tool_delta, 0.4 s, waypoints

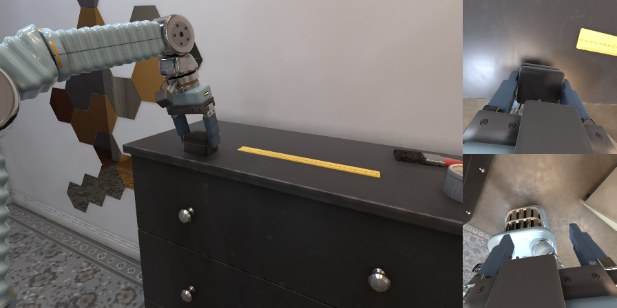R 203 116 -80, 0 100 0, 31 0 -95, 94. L -64 172 585, 24 96 16, 87 -14 -47, 68. Camera 1066, 1 33 94, 100 -4 0

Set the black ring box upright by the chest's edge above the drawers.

R500500500500500500500 L499499506501501500522
